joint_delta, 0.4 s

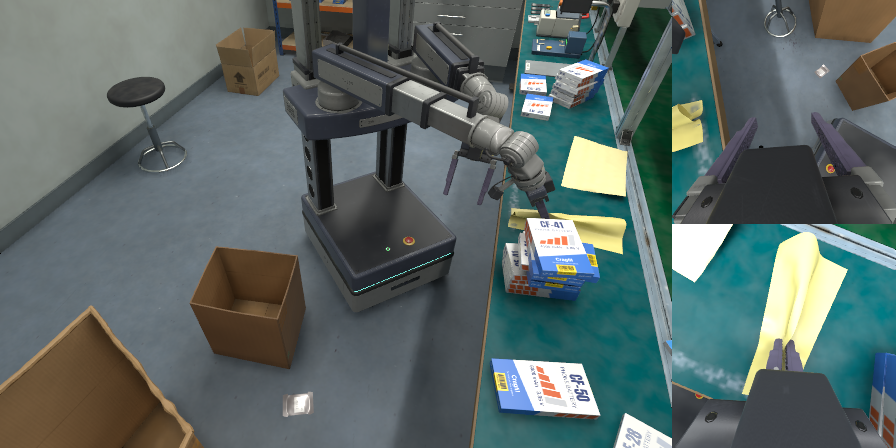R joints -15 96 108 23 -70 -51, 688 95 766, 23 44 -87, 89 -46 0, 5. L joints -14 2 10 20 -68 -45, 519 -26 765, 29 -40 -87, -81 -58 0, 80. Torso joints 482. Camera 1161 -668 1490, -67 28 -69, 42 91 -4

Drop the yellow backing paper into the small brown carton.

R523488488586542446495
